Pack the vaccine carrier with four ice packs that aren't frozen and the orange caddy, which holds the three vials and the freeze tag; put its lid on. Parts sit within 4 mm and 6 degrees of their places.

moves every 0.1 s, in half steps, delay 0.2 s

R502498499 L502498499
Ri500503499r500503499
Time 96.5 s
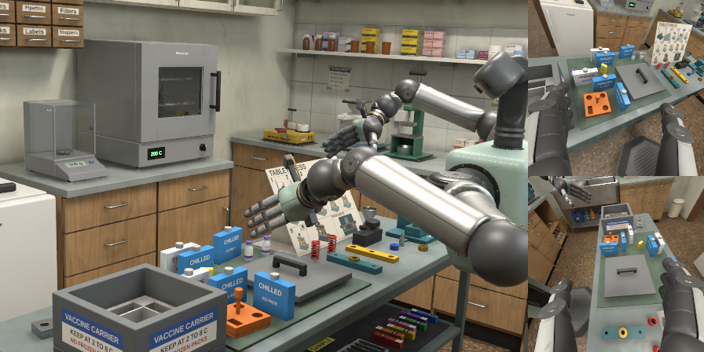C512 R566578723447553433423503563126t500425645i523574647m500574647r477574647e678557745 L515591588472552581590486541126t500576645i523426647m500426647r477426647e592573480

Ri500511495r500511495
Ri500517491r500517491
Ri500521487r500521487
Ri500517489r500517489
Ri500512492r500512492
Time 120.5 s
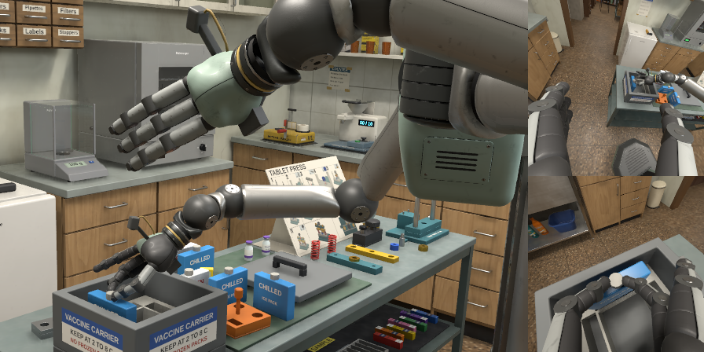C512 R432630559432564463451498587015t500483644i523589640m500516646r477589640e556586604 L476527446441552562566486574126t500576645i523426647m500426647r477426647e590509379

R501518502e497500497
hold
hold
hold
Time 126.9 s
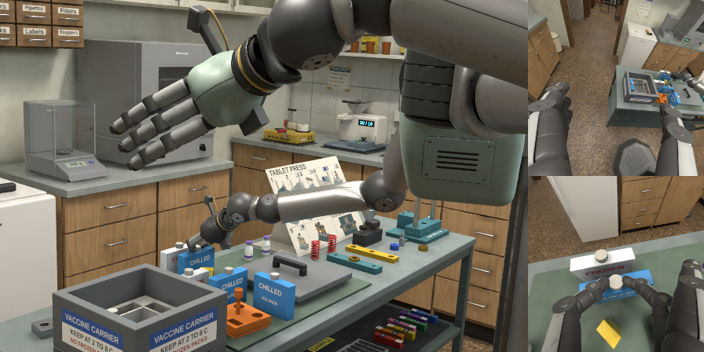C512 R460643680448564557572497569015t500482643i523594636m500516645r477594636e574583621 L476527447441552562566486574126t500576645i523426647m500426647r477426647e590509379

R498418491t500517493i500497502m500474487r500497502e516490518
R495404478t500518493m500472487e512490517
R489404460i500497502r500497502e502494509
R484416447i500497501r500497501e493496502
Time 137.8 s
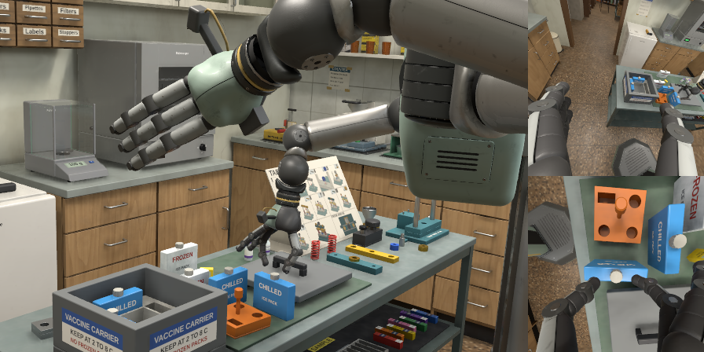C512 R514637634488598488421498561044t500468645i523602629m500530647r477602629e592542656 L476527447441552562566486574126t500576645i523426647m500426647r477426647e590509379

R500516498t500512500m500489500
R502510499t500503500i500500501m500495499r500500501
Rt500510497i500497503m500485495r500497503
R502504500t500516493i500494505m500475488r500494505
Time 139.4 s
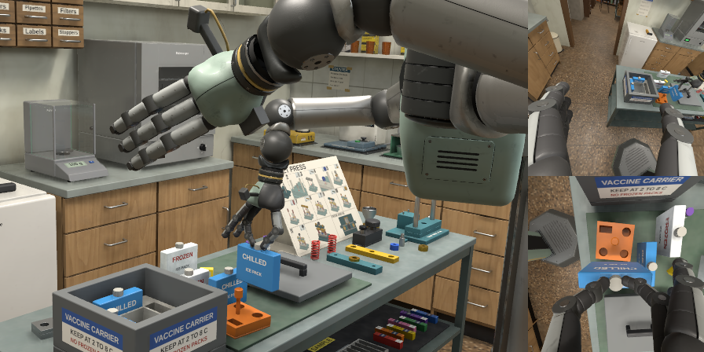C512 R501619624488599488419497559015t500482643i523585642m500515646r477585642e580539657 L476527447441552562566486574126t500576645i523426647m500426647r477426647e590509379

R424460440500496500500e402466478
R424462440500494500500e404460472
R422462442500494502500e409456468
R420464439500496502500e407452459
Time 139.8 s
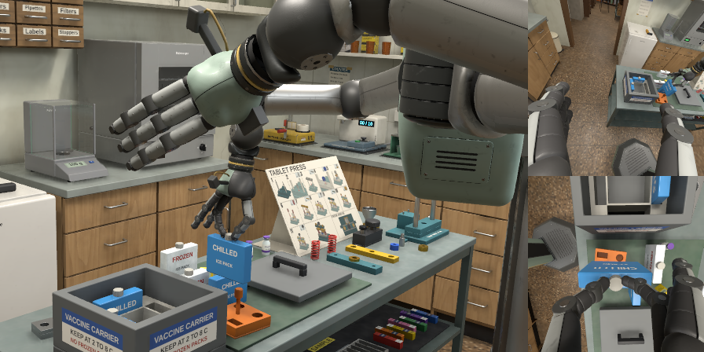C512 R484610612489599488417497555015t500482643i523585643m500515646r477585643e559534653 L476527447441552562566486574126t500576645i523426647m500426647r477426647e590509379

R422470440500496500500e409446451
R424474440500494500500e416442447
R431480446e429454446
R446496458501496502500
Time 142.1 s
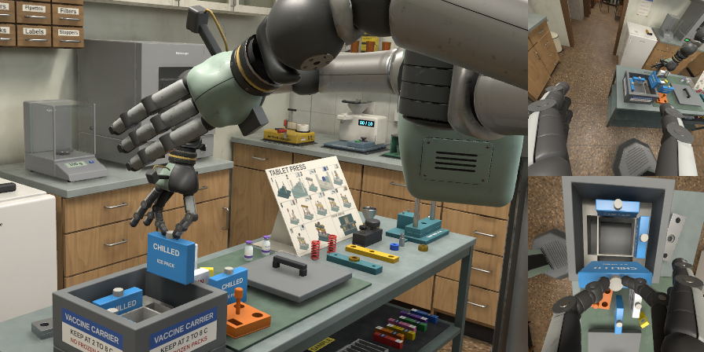C512 R455604591489599489414496550015t500482643i523585643m500515646r477585643e526518634 L476527447441552562566486574126t500576645i523426647m500426647r477426647e591509379

R500568500
R502566500500500500500
R504552501
R504540501e495518488
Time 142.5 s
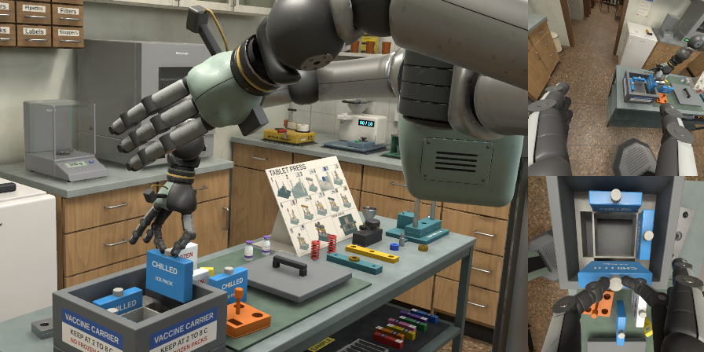C512 R454617591489599489415496553015t500482643i523585643m500515646r477585643e525525632 L476527447441552562566486574126t500576645i523426647m500426647r477426647e590509379

R504534501e493514488
R502538500e495516488
R504546501
R501542502
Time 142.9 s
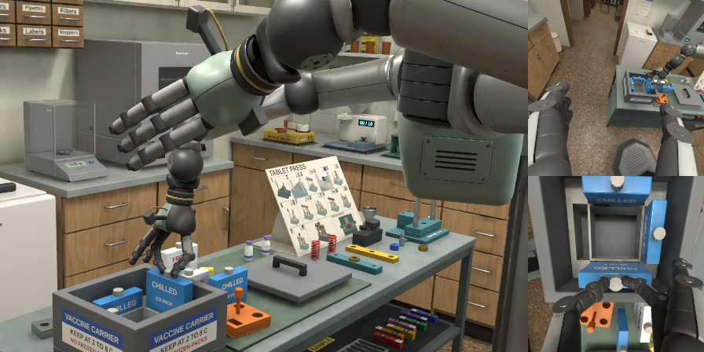C512 R454627591489599489415496552015t500482643i523585643m500515646r477585643e525530629 L476527447441552562566486574126t500576645i523426647m500426647r477426647e591509379

R502532500
R504516501
hold
hold
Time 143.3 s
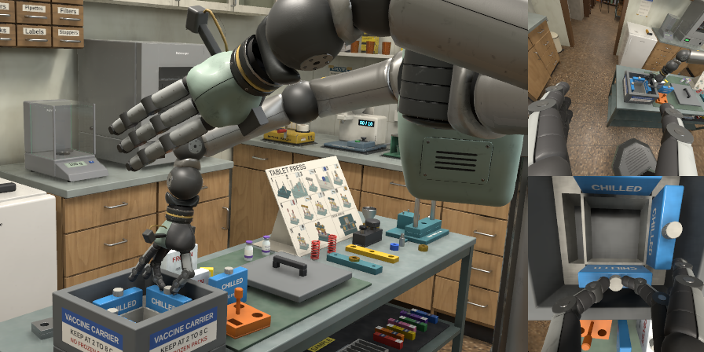C512 R454637591489599489415496552015t500482643i523585643m500515646r477585643e524535627 L476527447441552562566486574126t500576645i523426647m500426647r477426647e591509379

hold
Rt500513495m500477489
Rt500505498m500492497
Rt500499500m500500501
Rm500501500
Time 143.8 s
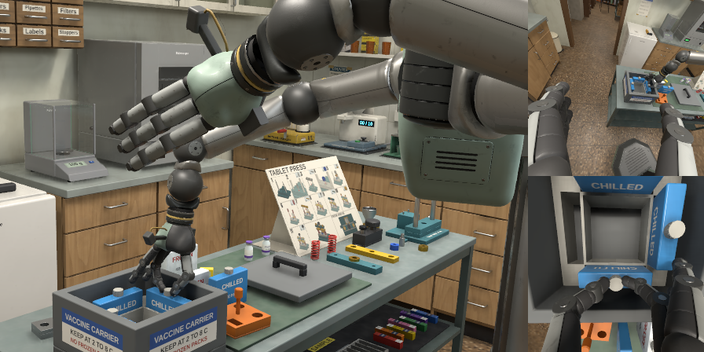C512 R454637591489599489415496552015t500482643i523585643m500515646r477585643e524535627 L476527446441552562566486574126t500576645i523426647m500426647r477426647e591509379

Rt500499500
Rt500499500m500500499
Rt500496500m500502499
R502496500t500491501i500506496m500508500r500506496
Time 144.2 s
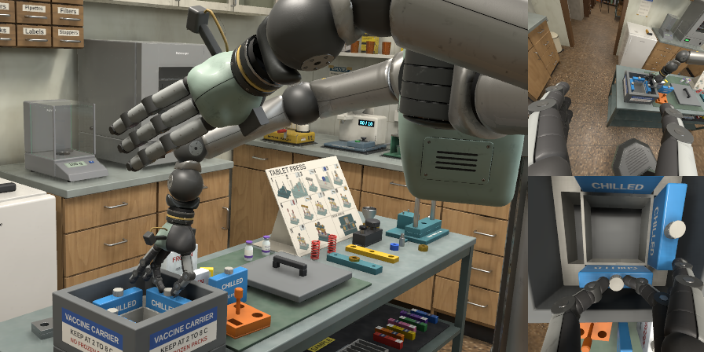C512 R454637591489599489415496552019t500481643i523585643m500518646r477585643e524535627 L476527446441552562566486574126t500576645i523426647m500426647r477426647e591509379

R502480500t500484501i500509494m500513500r500509494
R501458502500498500500t500485502i500510493r500510493
R507440512500492500500t500492501i500510493r500510493
R515434522500484498500t500498501i500509493m500503501r500509493
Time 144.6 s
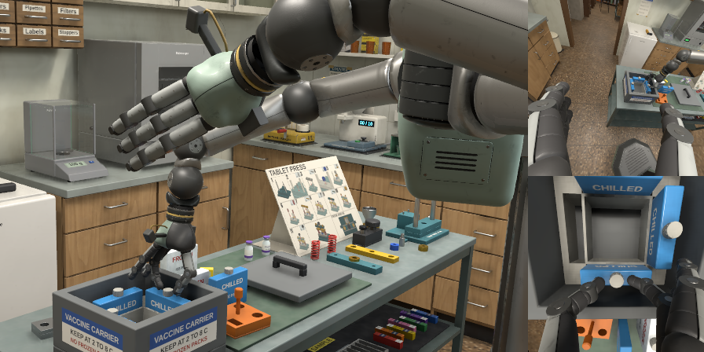C512 R454636591489599489415496552032t500475644i523589640m500524646r477589640e524534627 L476527447441552562566486574126t500576645i523426647m500426647r477426647e590509379

R524452535502476499500i500508494r500508494
R528478544502468499500e515472524
R531496549503464497500
R529502548504466499500i500502498r500502498
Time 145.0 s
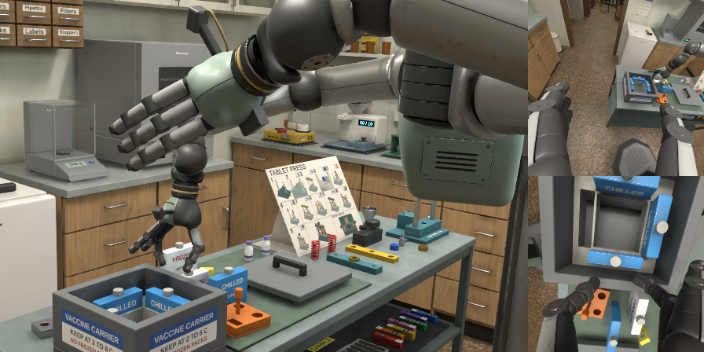C512 R458624597491599489408496539046t500467645i523601631m500531647r477601631e527528633 L476527446441552562566486574126t500576645i523426647m500426647r477426647e591509379

R530504546504464499500
R530504546504464499500
R531504549504464499500i500503497r500503497
R532506547504466499500
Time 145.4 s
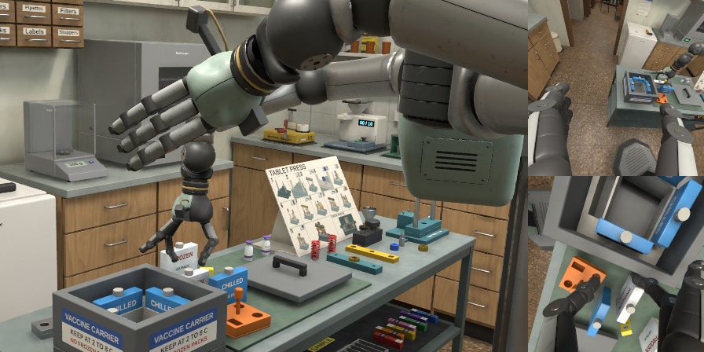C512 R464624607495599490401497513046t500468645i523600631m500531647r477600631e531524638 L476527447441552562566486574126t500576645i523426647m500426647r477426647e590509379

R530504546504466501500
R531504549506464501500
R531504549506464501500e519484517
R532504547504466499500
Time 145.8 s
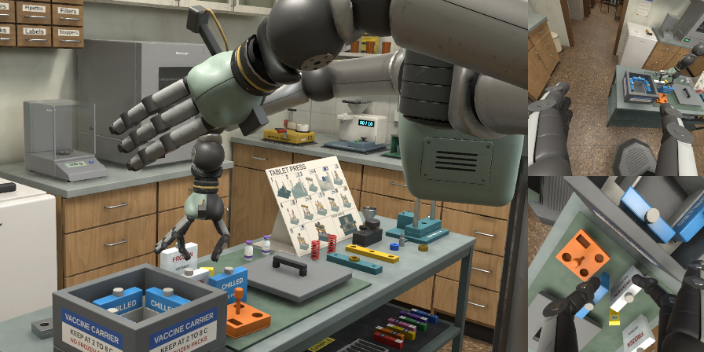C512 R470625616498600491401497490046t500468645i523601631m500531647r477601631e536522642 L476527447441552562566486574126t500576645i523426647m500426647r477426647e591509379

R530504546504466501500
R530504546504464501500
R532504545504466501500
R532506545504466501500
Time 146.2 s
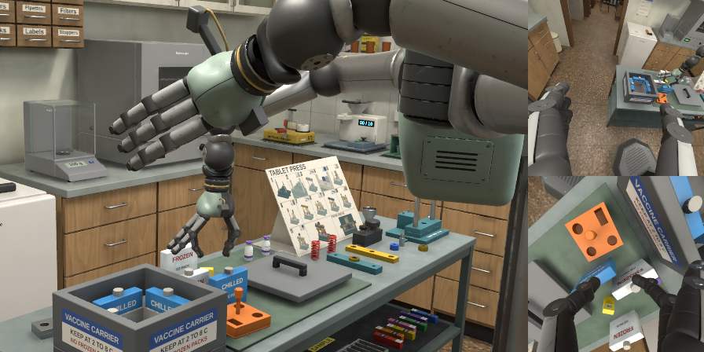C512 R477626628499600495408497460046t500468645i523601631m500531647r477601631e540520646 L476527447441552562566486574126t500576645i523426647m500426647r477426647e590509379

R528510544503466503500
R527518542503470503500
R522528530503478503500
R512534517501486502500
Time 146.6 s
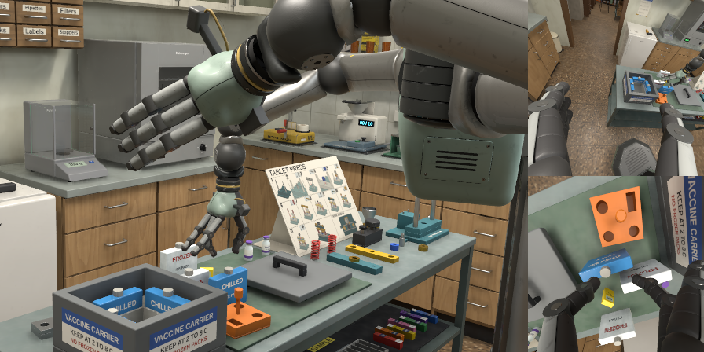C512 R482628637500600497420498440046t500468645i523601631m500531647r477601631e546518650 L476527447441552562566486574126t500576645i523426647m500426647r477426647e590509379

R506524508
hold
hold
hold
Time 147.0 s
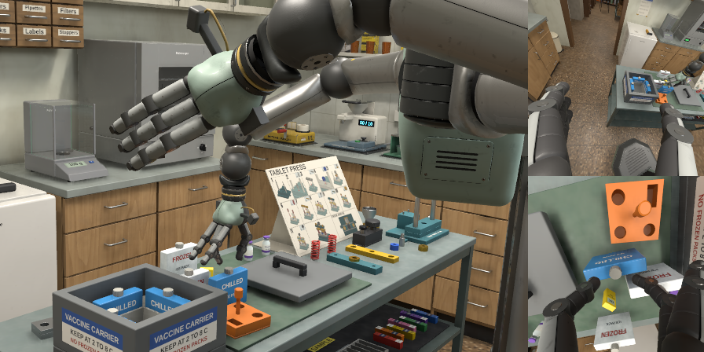C512 R485634642499600497428497431046t500468645i523601631m500531647r477601631e548521651 L476527447441552562566486574126t500576645i523426647m500426647r477426647e590509379

hold
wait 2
R500498500
hold
hold
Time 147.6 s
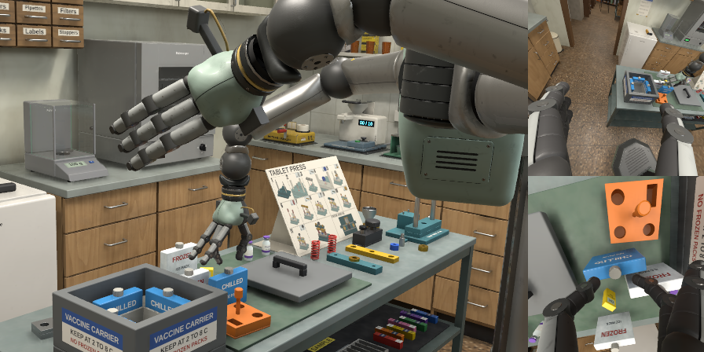C512 R485634642499600498428497431046t500468645i523601631m500531647r477601631e548521651 L476527447441552562566486574126t500576645i523426647m500426647r477426647e590509379

hold
R502512499502500500500t500504500i500502498m500496500r500502498e491498494
R503526497t500507500m500492500e488506491
R503528497t500511500m500489500
R502522500t500512500m500488500
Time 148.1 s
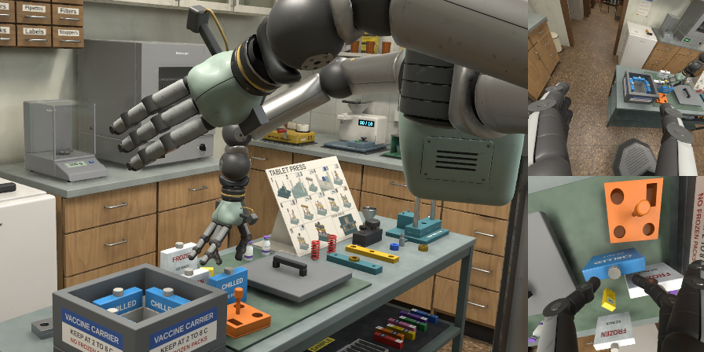C512 R485635641499600498428498431045t500468645i523600631m500531647r477600631e547521650 L476527447441552562566486574126t500576645i523426647m500426647r477426647e590509379

R502516500t500504499m500497499
R502510499t500507498i500502499m500489497r500502499
Rt500514495i500499501m500480492r500499501
Rt500521492i500496504m500470486r500496504
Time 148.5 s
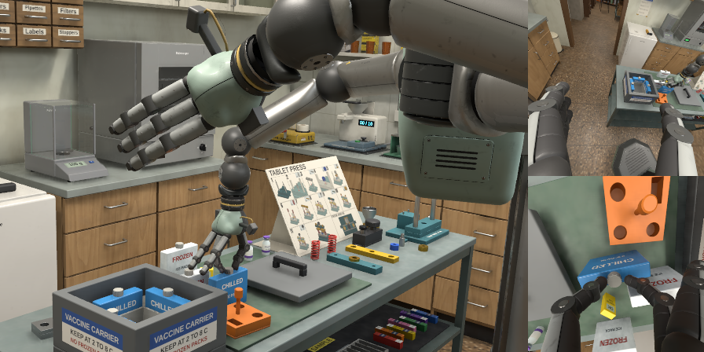C512 R485641641499600498428498431023t500478645i523600632m500519647r477600632e546523649 L476527447441552562566486574126t500576645i523426647m500426647r477426647e591509379

Rt500520491i500494505m500473486r500494505
Rt500520491i500494505m500473486r500494505
R502494500i500494505r500494505
R502472499t500519492i500494504m500472486r500494504
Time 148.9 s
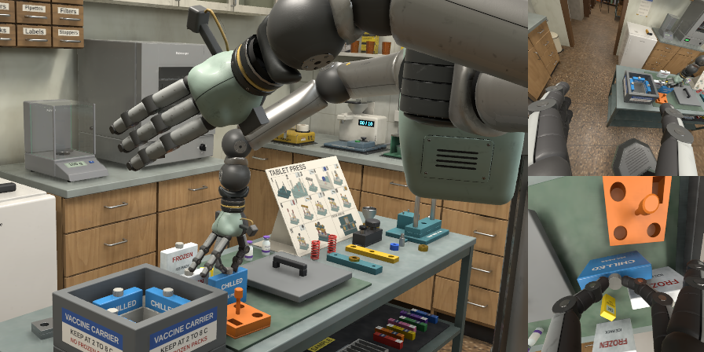C512 R485641641499600498428498431015t500481644i523597634m500515645r477597634e545524649 L476527447441552562566486574126t500576645i523426647m500426647r477426647e591509379

R501442496
R498416491i500497502r500497502
R496396483i500495503r500495503
R492396465
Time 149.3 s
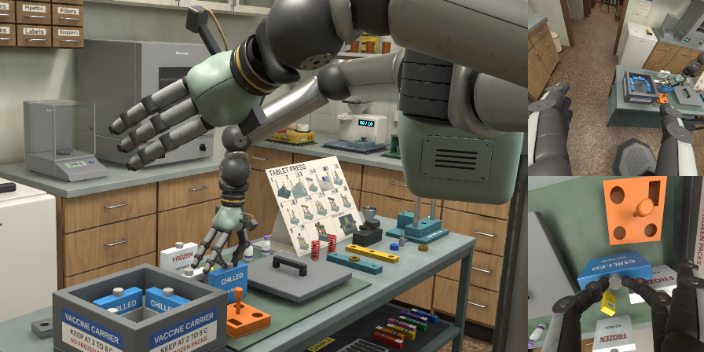C512 R485636641498600498428498431015t500482644i523590639m500515645r477590639e547521650 L476527447441552562566486574126t500576645i523426647m500426647r477426647e591509379

R486402449e491454496
R478418431500498500500e474458488
R473434417i500498501r500498501
R469452408
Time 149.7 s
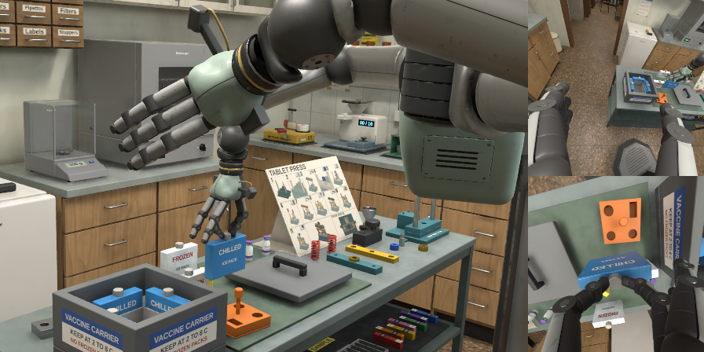C512 R483614634498600498428498431015t500482644i523585642m500515645r477585642e549511652 L476527447441552562566486574126t500576645i523426647m500426647r477426647e591509379

R468466402e444486462
R467476397i500498501r500498501e434474449
R467482397e435476445
R465484397498498500500e435488439
